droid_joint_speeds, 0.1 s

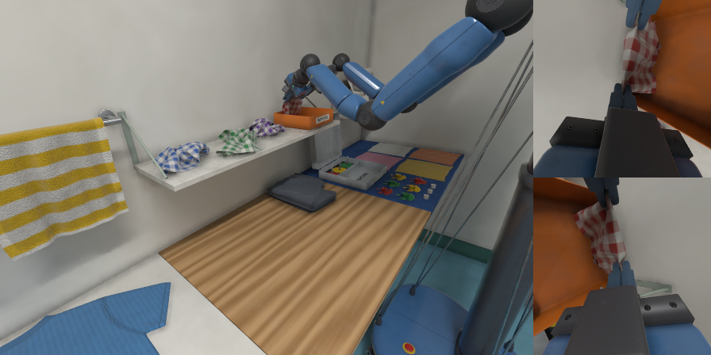R joints -10 38 89 10 -75 -86, 766 -59 1264, 74 29 -61, 64 -1 77, 5. L joints -10 38 89 9 -76 -86, 766 58 1265, 74 -29 -61, -64 0 -77, 5. Torso joints 836. Base. Camera 27 1002 1408, 63 -66 -41, -74 -67 -6

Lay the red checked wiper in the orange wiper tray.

[-0.03, -0.16, 0.33, -0.03, -0.35, 0.09, 1.00, 0.00, -0.18, 0.33, 0.06, -0.34, 0.08, 1.00, 0.000, 0.000, 0.000, 0.00]
